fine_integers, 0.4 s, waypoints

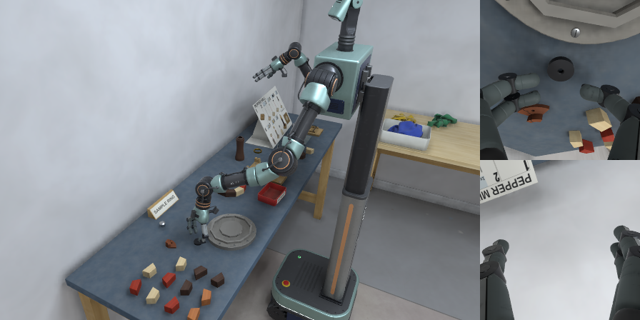R 531 -276 456, 71 4 -70, 11 98 17, 126, tips 0 -75 146, 12 74 147, -12 74 147. L 408 608 30, 9 23 -97, -87 49 3, 44, tips 0 31 129, 12 -30 131, -12 -30 131. Base. Camera -237 1484 1028, 40 -77 -50, -89 -47 2
53107,-27648,45559,2134,23384,1487,12610,0,-7492,14557,1151,7366,14673,-1152,7365,14673,40788,60761,3025,-14795,25400,2255,4431,0,3122,12935,1151,-3024,13070,-1152,-3013,13056,0,0,0

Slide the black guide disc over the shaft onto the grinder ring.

53085,-27721,45539,2145,23356,1542,12610,0,-7487,14559,1151,7361,14675,-1152,7361,14675,40823,60718,258,-14662,25438,2268,4475,0,3113,12914,1151,-3037,13000,-1152,-3053,13016,-42,-73,-2
